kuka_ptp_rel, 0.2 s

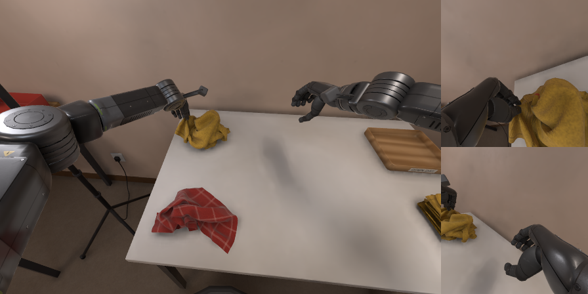R joints 117 61 -117 105 63 -30 57, 590 -242 1012, 30 26 -92, 93 15 34, 43, tips 15 18 124, 21 75 126, 4 75 126, -13 76 122, -27 78 109. L joints 92 19 -103 57 56 -47 71, 734 137 887, 17 -10 -98, -97 -21 -15, 0, tips 16 -39 125, 22 -52 126, 4 -47 125, -12 -47 121, -28 -49 110. Torso joints 258. Base. Head 0 42. Camera 112 -1 1348, 69 0 -72, 0 -100 0

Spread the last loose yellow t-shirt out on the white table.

R: GRIP(42.9)
L: PTP_REL {A1 1.84, A2 1.55, A3 -0.24, A4 3.95, A5 -1.67, A6 -0.69, A7 1.57}
L: GRIP(0.4)
